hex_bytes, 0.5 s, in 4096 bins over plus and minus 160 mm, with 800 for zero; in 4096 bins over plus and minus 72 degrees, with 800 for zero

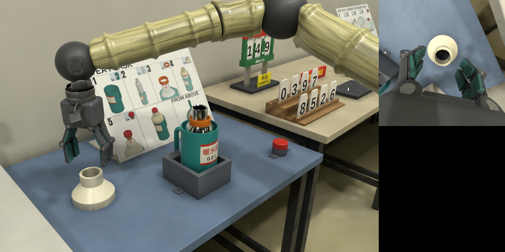R -242 421 741, 1 100 0, -98 1 22, 78. Camera 546, 0 42 91, 100 0 0

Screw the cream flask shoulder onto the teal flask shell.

7FE80584A8008008004CE
